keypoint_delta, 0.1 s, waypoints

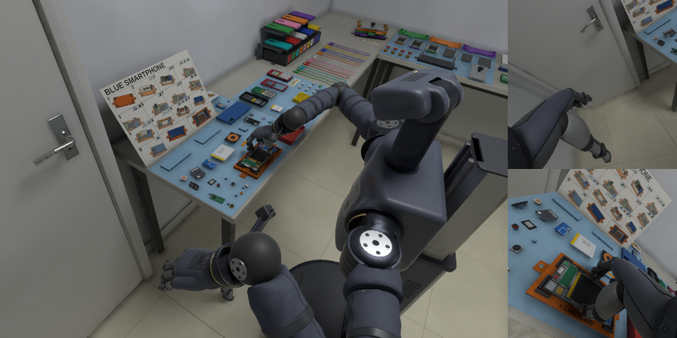R 72 764 882, -1 100 1, -84 -1 54, 54, tips 15 13 124, 24 81 125, 6 81 125, -10 40 66, -22 40 59. L -64 581 274, 0 100 0, 93 0 -37, 96, tips 15 12 123, 21 -106 124, 4 -106 125, -13 -107 122, -28 -104 102. Base. Camera 800, 5 69 72, 100 -7 0

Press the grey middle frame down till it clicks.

R499501500505500497497500502t500499500i500500499m500500500r500500501l500500500 L500500500 B500500500
